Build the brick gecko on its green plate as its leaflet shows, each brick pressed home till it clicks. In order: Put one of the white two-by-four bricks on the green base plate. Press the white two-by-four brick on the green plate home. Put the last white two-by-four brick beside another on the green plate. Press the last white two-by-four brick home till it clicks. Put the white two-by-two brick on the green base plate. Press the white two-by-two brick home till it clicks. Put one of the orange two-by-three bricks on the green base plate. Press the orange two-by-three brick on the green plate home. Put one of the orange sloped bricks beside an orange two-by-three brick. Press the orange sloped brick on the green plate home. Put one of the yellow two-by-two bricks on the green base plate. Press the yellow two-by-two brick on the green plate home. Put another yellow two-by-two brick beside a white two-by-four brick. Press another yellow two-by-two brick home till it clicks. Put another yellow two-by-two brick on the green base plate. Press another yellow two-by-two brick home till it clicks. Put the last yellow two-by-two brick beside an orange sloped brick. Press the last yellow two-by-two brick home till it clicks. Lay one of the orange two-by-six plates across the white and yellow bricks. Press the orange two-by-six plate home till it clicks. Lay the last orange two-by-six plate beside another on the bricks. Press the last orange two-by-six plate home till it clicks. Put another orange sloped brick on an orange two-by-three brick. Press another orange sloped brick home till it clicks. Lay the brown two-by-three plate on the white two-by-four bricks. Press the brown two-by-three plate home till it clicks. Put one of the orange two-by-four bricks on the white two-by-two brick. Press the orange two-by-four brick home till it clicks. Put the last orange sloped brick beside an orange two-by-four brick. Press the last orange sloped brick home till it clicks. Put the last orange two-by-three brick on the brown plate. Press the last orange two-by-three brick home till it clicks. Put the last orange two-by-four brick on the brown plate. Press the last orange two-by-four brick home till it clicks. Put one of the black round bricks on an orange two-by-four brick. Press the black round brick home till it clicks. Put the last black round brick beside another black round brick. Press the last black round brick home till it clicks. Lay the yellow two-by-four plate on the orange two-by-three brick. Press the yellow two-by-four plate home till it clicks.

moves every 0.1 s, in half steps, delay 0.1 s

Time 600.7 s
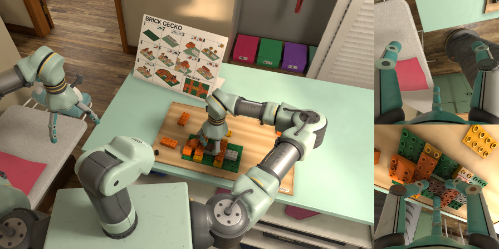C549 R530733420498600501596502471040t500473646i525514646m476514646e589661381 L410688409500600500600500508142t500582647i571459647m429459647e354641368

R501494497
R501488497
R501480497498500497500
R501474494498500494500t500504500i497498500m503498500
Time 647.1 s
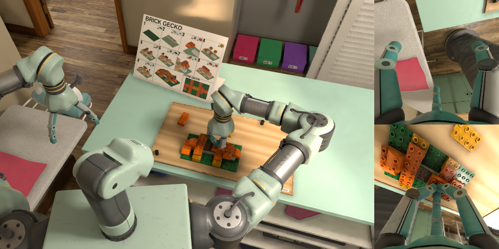C549 R535728418501600500596499473000t500493648i506504646m494504647e592659378 L409688408500600500600500508142t500582647i571459647m429459647e354641368

R500468500t500504497
R487466514501502502500i495497497
R471472532501504502500
R443484569502508499500t500498499i500500498m500500498
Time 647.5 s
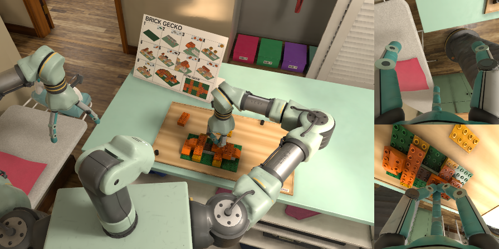C549 R535725419500600499596499473000t500493647i507504647m494504647e592658378 L410688409500600500600500508142t500582647i571459647m429459647e354641368

R419492605502510499500t500484500i513507500m487508500
R399498631500514500500t500474500i523513500m477514500
R390500642500514500500t500478500i524514501m476514501
R388514644500514500500t500484500
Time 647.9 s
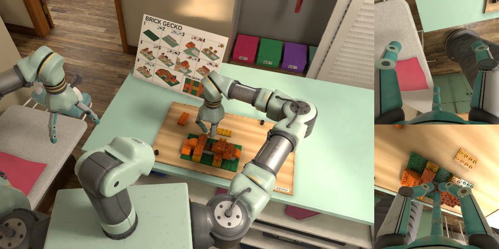C549 R525723433500600499595499468021t500479647i515509647m485509647e579657389 L410688409500600500600500508142t500582647i571459647m429459647e354641368

R392532639503514501500i508505500
R411544610503512501500
R437546578t500499500m500500499
R465534544503506501500
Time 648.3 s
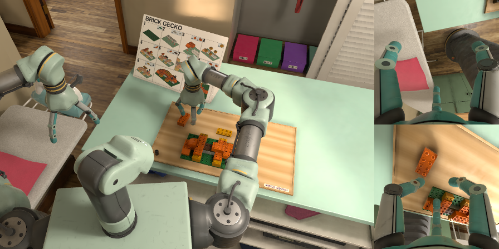C549 R508727455500600498592499461057t500464647i532518647m468518647e554660402 L409688409500600500600500508142t500582647i571459647m429459647e354641368

Ri499500500
hold
hold
R502500499502500499500
